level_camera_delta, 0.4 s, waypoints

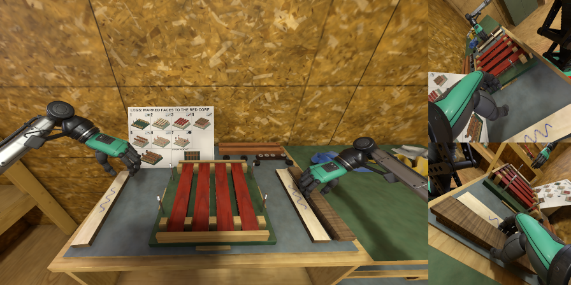R 375 442 358, -5 100 0, -100 -5 -7, 42, tips 16 19 124, 21 76 125, 4 76 125, -13 76 122, -28 74 110. L -304 328 351, 0 100 0, -100 0 -2, 46, tips 16 -20 124, 21 -79 125, 4 -82 125, -12 -84 122, -27 -84 109. Base. Head 0 26. Camera 871, 0 52 85, 100 0 0

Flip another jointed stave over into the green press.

R500459500500500500485t504541485i500475493m500486496r501493499l500497500 L459505510500496498510t500509500i500497500m500500501r500500500l500499500
